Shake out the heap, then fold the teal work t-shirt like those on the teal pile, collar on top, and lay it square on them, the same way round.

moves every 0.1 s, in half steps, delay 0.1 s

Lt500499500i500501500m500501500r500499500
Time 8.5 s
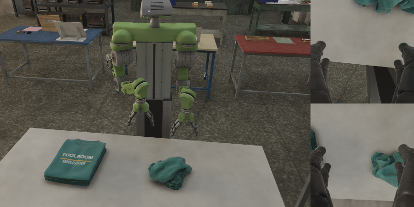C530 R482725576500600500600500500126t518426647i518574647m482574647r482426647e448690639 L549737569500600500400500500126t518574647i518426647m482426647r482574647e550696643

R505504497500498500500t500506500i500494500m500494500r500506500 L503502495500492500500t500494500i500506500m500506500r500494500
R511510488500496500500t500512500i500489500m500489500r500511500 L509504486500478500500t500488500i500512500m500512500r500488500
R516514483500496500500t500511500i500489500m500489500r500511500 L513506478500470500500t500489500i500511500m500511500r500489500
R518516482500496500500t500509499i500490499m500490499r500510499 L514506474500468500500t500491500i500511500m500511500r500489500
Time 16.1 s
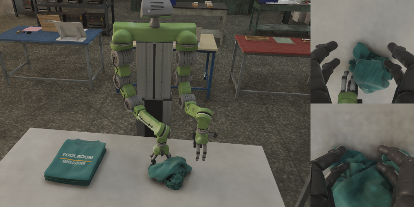C530 R513781547501600500600499508055t518464647i518535647m482536647r482464647e468711609 L568747535500600500500500400090t518553647i518447647m482447647r482553647e554705608

hold
Rt500501500i500499500r500501500
R500502502t500505500i500495500m500495500r500505500
hold
R500502502t500506500i500495500m500495500r500505500
Rt500506500i500495500m500495500r500505500
Rt500506500i500495500m500495500r500505500
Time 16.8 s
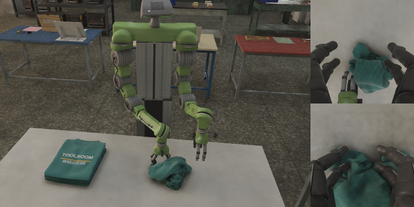C530 R513781547501600500600499508046t518469647i518531647m482532647r482469647e468711609 L568747535500600500500500400090t518553647i518447647m482447647r482553647e554705608

Rt500506500i500495500m500495500r500505500
Rt500506500i500495500m500495500r500505500
Rt500506500i500495500m500495500r500505500
Rt500506500i500495500m500495500r500505500
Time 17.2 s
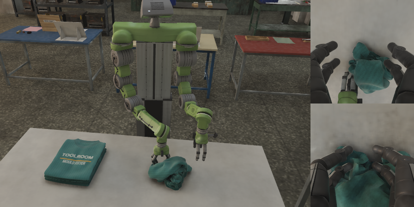C530 R514781547500600500600500508032t518477647i518525647m482526647r482474647e468711609 L568747535500600500500500400090t518553647i518447647m482447647r482553647e554705608

Rt500506500i500495500m500495500r500505500
Rt500506500i500495500m500495500r500505500
Rt500506500i500495500m500495500r500506500
Rt500506500i500495500m500495500r500506500
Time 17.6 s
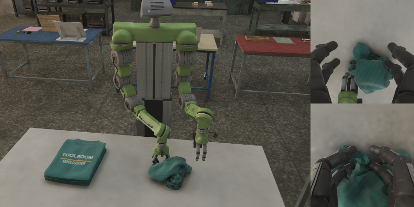C530 R513781547500600500600500508018t518485647i518519647m482521647r482479647e468711609 L568747535500600500500500400090t518553647i518447647m482447647r482553647e554705608

Rt500506500i500495500m500495500r500506500
Rt500506500i500495500m500495500r500506500
Rt500506500i500495500m500494500r500506500
Rt500506500i500495500m500494500r500507500
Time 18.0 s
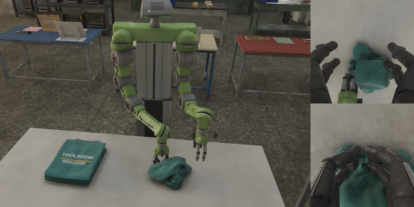C530 R514781547500600500600500508005t518493647i518513647m482516647r482484647e468711609 L568747535500600500500500400090t518553647i518447647m482447647r482553647e554705608

Rt500506500i500494500m500494500r500507499
Ri500494500m500493500r500508499
Rt500503499i500493499m500493499r500508499
Ri500491499m500492499r500508499
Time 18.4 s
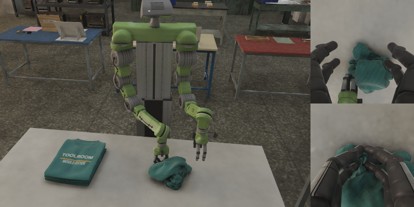C530 R514781547500600500600500508000t518497648i518510648m482511648r482489648e468711609 L568747535500600500500500400090t518553647i518447647m482447647r482553647e554705608

Ri500491498m500491498r500504498
Rt500509495i500487494m500487494r500514494
Rt500523486i500468480m500468480r500533480
Rt500534476i500455463m500455464r500547464
Rt500536472i500451457m500452458r500550458
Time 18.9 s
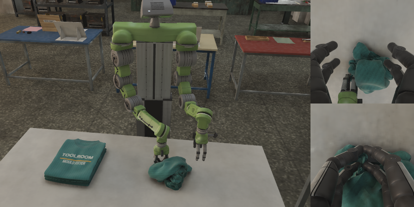C530 R514781547500600500600500508000t518498647i518507648m482508648r482491648e468711609 L568747535500600500500500400090t518553647i518447647m482447647r482553647e554705608

Ri500452458m500452459r500549459
Rt500535473
hold
R498498502
R498478502
R498458502
R498448502
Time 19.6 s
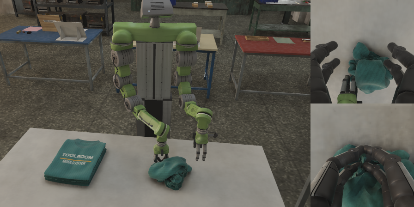C530 R513778547501600500600499509000t518499647i518507648m482508647r482491647e468710609 L568747535500600500500500400090t518553647i518447647m482447647r482553647e554705608

R498446502
R498446502
R498446502
R498446502498498502500
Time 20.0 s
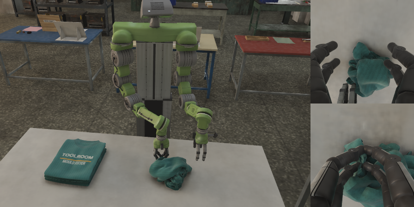C530 R513767547501600500600499509000t518499647i518507648m482508647r482491647e468708610 L568747535500600500500500400090t518553647i518447647m482447647r482553647e554705608

R496446501
R494448501496498501500
R492448500492498500500
R490446498492498500500
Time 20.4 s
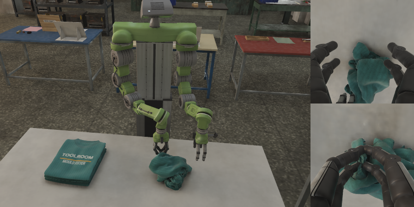C530 R512756547500600497600500510000t518499647i518507648m482508647r482491647e467705610 L568747535500600500500500400090t518553647i518447647m482447647r482553647e554705608

R488448497492498498500
R486448497492498498500
R485450495492498500500
R483450494492498500500
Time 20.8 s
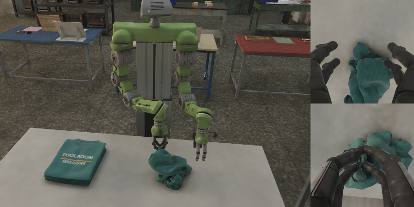C530 R510745546502600490599499511000t518499647i518507648m482508647r482491647e466703612 L568747535500600500500500400090t518553647i518447647m482447647r482553647e554705608

R483450494492498500500
R481448492492496500500
R481452494492498500500e493478503 Le500502498
R486470497
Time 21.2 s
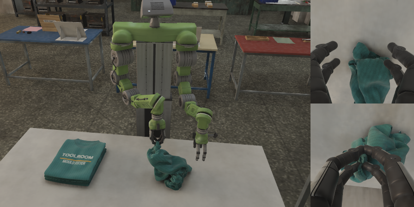C530 R506734543502599484599500514000t518499647i518507648m482508647r482491647e464700613 L568747535500600500500500400090t518553647i518447647m482447647r482553647e554705608

R494490501498500500500
hold
hold
R500498502
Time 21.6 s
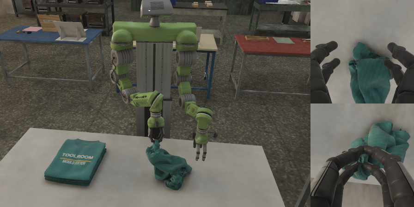C530 R505732543503598483599500514000t518499647i518507648m482508647r482491647e464698614 L568747535500600500500500400090t518553647i518447647m482447647r482553647e554705608

hold
hold
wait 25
R494462492488496497500
R487426483479492495500
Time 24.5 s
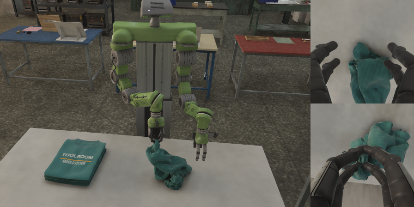C530 R505731543503598482599500514000t518499647i518507648m482508647r482491647e464698614 L568747535500600500500500400090t518553647i518447647m482447647r482553647e554705608

R486410480473490494500
R486410480473490494500
R486410480473492494500
R488410479473492494500
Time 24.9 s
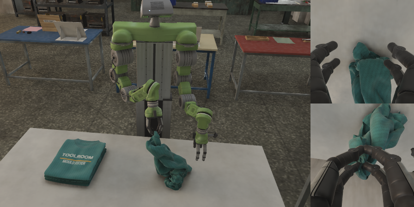C530 R503712538509593464598498521000t518499647i518507648m482508647r482492647e462696615 L568747535500600500500500400090t518553647i518447647m482447647r482553647e554705608

R490410479473492494500
R490410481473490494500
R492410482473490492500e499486496 Le500502498
R492410482473492492500
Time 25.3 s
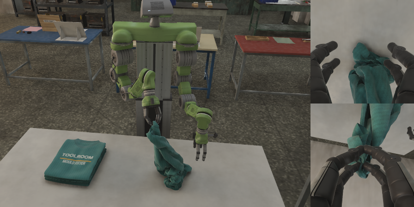C530 R501694532517584448596499528000t518499647i518507648m482508647r482492647e462694615 L568747535500600500500500400090t518553647i518447647m482447647r482553647e554705608

R493410484473492494500
R495410485473492494500
R498410483477492493500e511492468
R496408481479492491500
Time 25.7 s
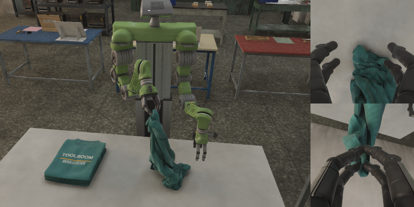C530 R500674528524571434594500534000t518499647i518507648m482508647r482492647e462690612 L568747535500600500500500400090t518553647i518447647m482447647r482553647e554705608

R496408481481492492500
R498408481481492492500
R498408483481494492500e511470453
R497410485483494492500e511470451
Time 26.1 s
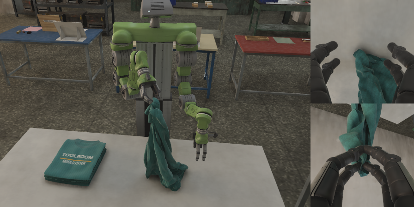C530 R500655523532561427592499539000t518499647i518507648m482508647r482492647e465685604 L568747535500600500500500400090t518553647i518447647m482447647r482553647e554706608

R497410485483492492500
R498408483481492492500
R497408485481494492500
R497408487481494492500
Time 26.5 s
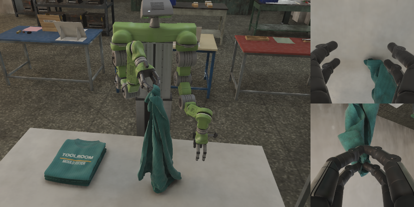C530 R500636519539550422590499544000t518499647i518507648m482508647r482492647e466678594 L568747535500600500500500400090t518553647i518447647m482447647r482553647e554706608

R496408491481492492500
R496408491482492490500
R497408493484492490500
R497406495485494493500
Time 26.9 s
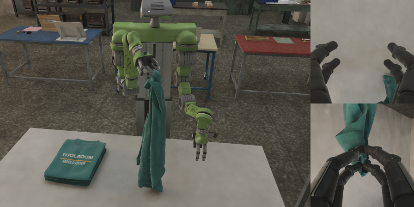C530 R500616516546538419587499549000t518499647i518507648m482508647r482492647e466668585 L568747535500600500500500400090t518553647i518447647m482447647r482553647e554706608

R497406495489496495500
R498406498491494494500
R498406500491494494500
R496406499491496494500
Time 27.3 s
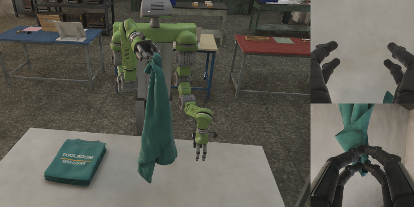C530 R500596514550531419585500553000t518499647i518507648m482508647r482493647e466655578 L568747535500600500500500400090t518553647i518447647m482447647r482553647e554706608

R498406500491496494500
R498406500491494494500
R498406502489494493500
R495412503491496496500
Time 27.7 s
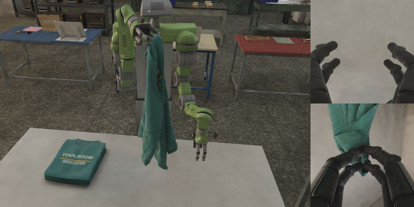C530 R500577513554525420583499556000t518499647i518507648m482508647r482493647e464639573 L568747535500600500500500400090t518553647i518447647m482447647r482553647e554706608

R497444503493498496500
R497478503
hold
hold
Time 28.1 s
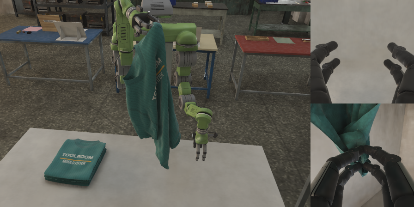C530 R500567513556521420582500557000t518499647i518507648m482508647r482493647e463630571 L568747535500600500500500400090t518553647i518447647m482447647r482553647e554706608

hold
hold
R499498506
hold
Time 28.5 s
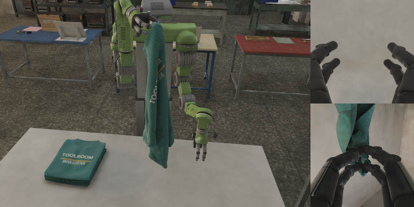C530 R500567513556521420582500557000t518499647i518507648m482508647r482493647e463630571 L568747535500600500500500400090t518553647i518447647m482447647r482553647e554706608

R499500506
hold
hold
hold
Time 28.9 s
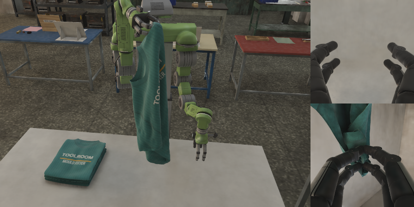C530 R500567513556521420582500557000t518499647i518507648m482508647r482493647e463631572 L568747535500600500500500400090t518553647i518447647m482447647r482553647e554706608

hold
E496491
E487467
E474435
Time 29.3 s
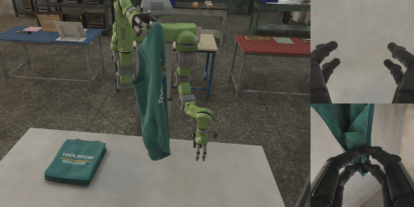C530 R500567513556521420582500557000t518499647i518507648m482508647r482493647e463631572 L568747535500600500500500400090t518553647i518447647m482447647r482553647e554706608

E463408
E458397
E462408
E475438
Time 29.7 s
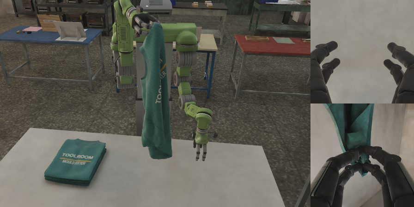C530 R500567513556521420582500557000t518499647i518507648m482508647r482493647e463631572 L568747535500600500500500400090t518553647i518447647m482447647r482553647e554706608

hold
hold
hold
hold
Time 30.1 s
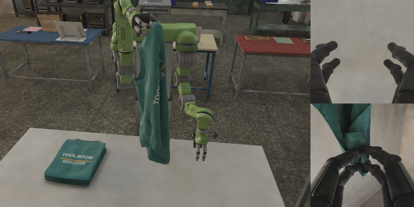C530 R500567513556521420582500557000t518499647i518507648m482508647r482493647e463631572 L568747535500600500500500400090t518553647i518447647m482447647r482553647e554706608

hold
hold
hold
hold
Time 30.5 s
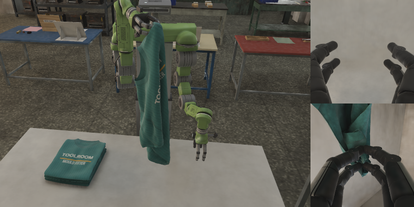C530 R500567513556521420582500557000t518499647i518507648m482508647r482493647e463631572 L568747535500600500500500400090t518553647i518447647m482447647r482553647e554706608

hold
hold
hold
hold
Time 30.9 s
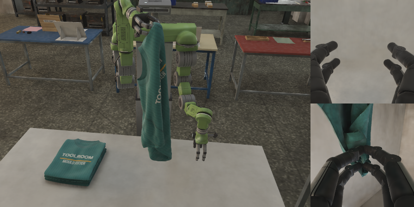C530 R500567513556521420582500557000t518499647i518507648m482508647r482493647e463631572 L568747535500600500500500400090t518553647i518447647m482447647r482553647e554706608

hold
hold
hold
hold
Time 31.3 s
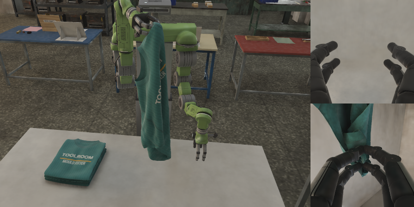C530 R500567513556521420582500557000t518499647i518507648m482508647r482493647e463631572 L568747535500600500500500400090t518553647i518447647m482447647r482553647e554706608

hold
hold
hold
hold
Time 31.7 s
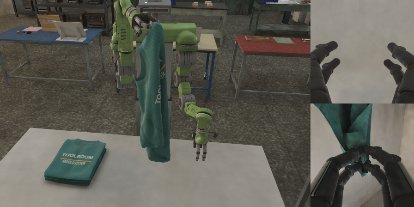C530 R500567513556521420582500557000t518499647i518507648m482508647r482493647e463631572 L568747535500600500500500400090t518553647i518447647m482447647r482553647e554706608

hold
hold
hold
hold
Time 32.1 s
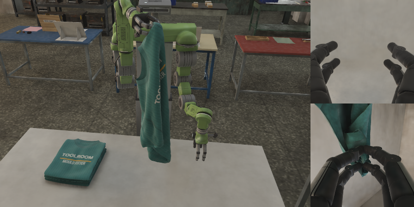C530 R500567513556521420582500557000t518499647i518507648m482508647r482493647e463631572 L568747535500600500500500400090t518553647i518447647m482447647r482553647e554706608

hold
hold
hold
hold
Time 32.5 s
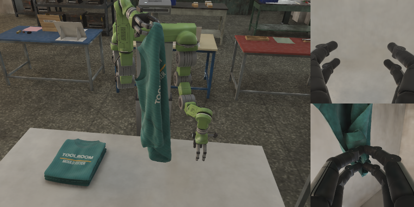C530 R500567513556521420582500557000t518499647i518507648m482508647r482493647e463631572 L568747535500600500500500400090t518553647i518447647m482447647r482553647e554706608

hold
hold
hold
hold
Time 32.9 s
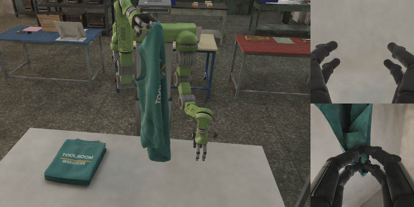C530 R500567513556521420582500557000t518499647i518507648m482508647r482493647e463631572 L568747535500600500500500400090t518553647i518447647m482447647r482553647e554706608

R498498502 L500494502498502498500t500498500
R494498492500508500500 L498480502496512492500t500493500i500506500m500506500r500494500
R490498480502516500500 L496466500494520486500t500488500i500511500m500511500r500489500
R490500476502520500500 L494458500492526484500t500494500i500505500m500505500r500495500
R490500476500520500500e516498510 L494456500492528484500t500493499i500513499m500513499r500487499e494490504
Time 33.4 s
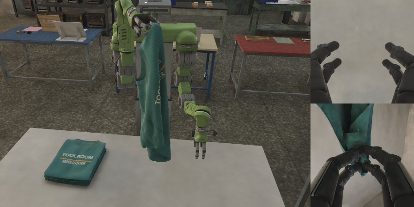C530 R499567510551521417585500553000t518499647i518507648m482508647r482493647e465630572 L568743535505600498492498400078t518546647i518452647m482452647r482548647e553705609

R488500476500520500500 L494456498492528482500t500506500i500502500m500502500r500498500
R488500476500520500500 L492458498492526482500t500502500i500503500m500503500r500497500
R488500476500520500500 L490458498492526482500t500498500
R490500476502520500500 L490458498492526484500t500484498i500520497m500520497r500480497
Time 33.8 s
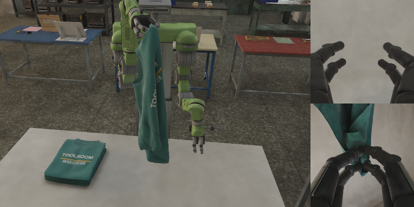C530 R497568504539522411592500540000t518499647i518507648m482508647r482493647e468629573 L567734534516598489472494404071t518546647i518459647m482459647r482541647e551703612

R490500478502520500500 L490458498492526484500t500499500i500501500m500501500r500499500
R490502480500520500500 L488458498492528482500t500501500i500496500m500496500r500504500
R490500482500520500500 L488458500492528482500
R490500482500520502500 L488458498492526482500
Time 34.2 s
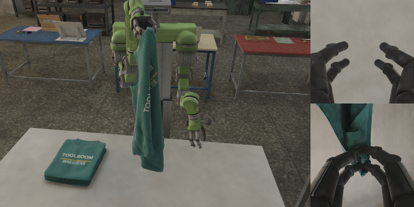C530 R494568498526524406596499527000t518499647i518507648m482508647r482492647e472628574 L565726533525595480453494412060t518540647i518464646m482464646r482536646e550701615

R490500482500520502500 L486458498492526484500
R490502484500520500500 L486458498492526484500
R490502486502520500500 L486460498492528482500
R490502486502520500500 L486460498490528482500
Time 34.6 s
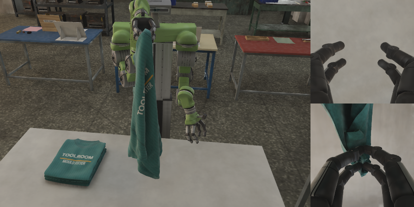C530 R492569494512525404599500513000t518499647i518507648m482508647r482492647e476627574 L563717532532589468436496423064t518540646i518460646m482460646r482540646e548700617

R490500488500520500500 L486460498488526486500
R490502490500520500500 L484460498486526490500e500496520
R490502490500520500500 L482460496484526492500
R490502490500520500500 L480460498482526494500
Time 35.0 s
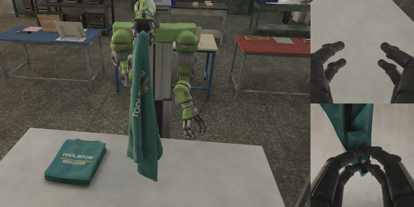C530 R490570490499526403600500499000t518499647i518507648m482508647r482492647e480626574 L560708530533583455421498438065t518540646i518460646m482460646r482540646e548700621

R490504490502520500500m500453460 L476460498480526496500
R490502490502520500500 L474460496480526496500
R490502490500520498500 L472460496480526496500
R490502490500520498500 L468462496480526496500
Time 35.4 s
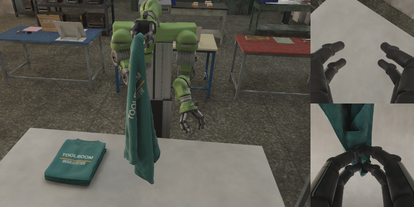C530 R488571487485528405599500484000t518499647i518507648m482507647r482492647e483624574 L555699528526574438411494455065t518540646i518460646m482460646r482540646e549702626

R490502490500518500500 L464460496480526496500
R490502492500518500500 L462460494480526496500
R490504492500520500500 L460460494480526496500
R490502494500520500500 L458462494478526496500
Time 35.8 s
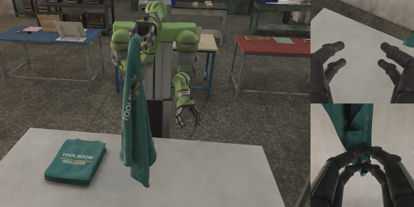C530 R486572484472528408596499471000t518499647i518507648m482507647r482492647e485622574 L548691527515564424404492474065t518540646i518460646m482460646r482540646e549704629

R490502494502518500500 L456462494478528496500
R490502494502518500500 L456460494480528496500
R490504494500520500500 L454460494480526496500
R490504496500520500500 L450462492480526496500
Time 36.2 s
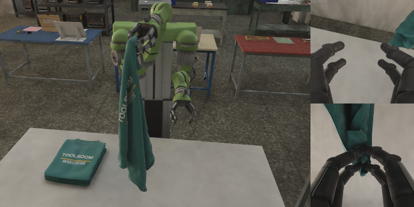C530 R484573482460530413591500458000t518499647i518507648m482507647r482492647e487618573 L538683524501551414400493494065t518540646i518460646m482460646r482540646e549706630

R488504498500518500500 L448464492480526496500
R490504498500518500500 L448460492480528496500
R490504498500520500500 L448462492480528496500
R490502500500518500500 L450464492480526498500
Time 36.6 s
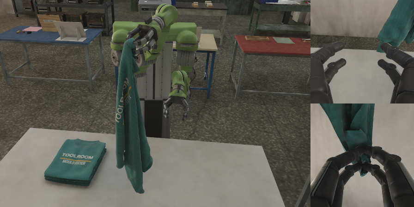C530 R482574481448530420584500446000t518499647i518507648m482507647r482492647e489615572 L527675522486539409401497514065t518540646i518460646m482460646r482540646e549707629

R494502502500510500500 L468478496486516498500
R496500504500504500500 L488490502
hold
L498498504
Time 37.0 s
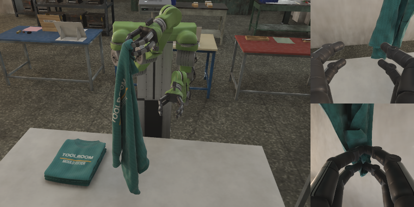C530 R480575480441530425579500438000t518499647i518507648m482507647r482492647e490613572 L521669520476531408403500526065t518540646i518460646m482460646r482540646e548708627

hold
hold
hold
hold
